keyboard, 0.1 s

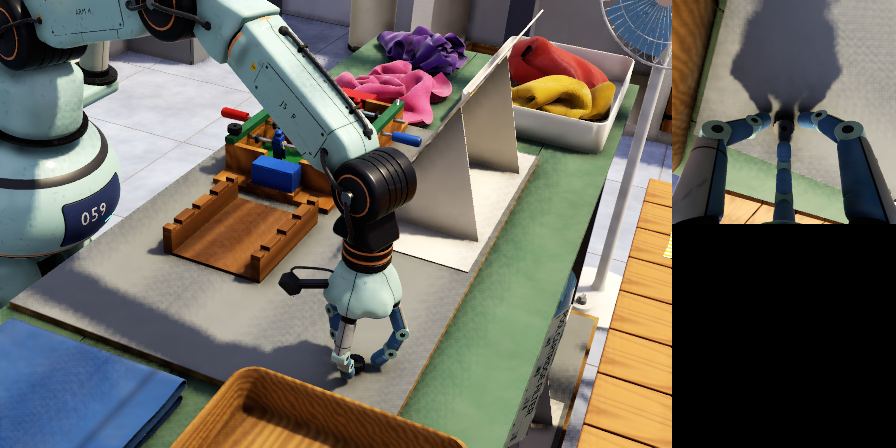R 70 692 818, 0 100 0, 42 0 91, 37, tips 0 -26 146, 23 13 147, -23 13 146. Base. Camera 726, 3 52 85, 100 -6 0

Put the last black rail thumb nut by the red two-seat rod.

> f1 x1
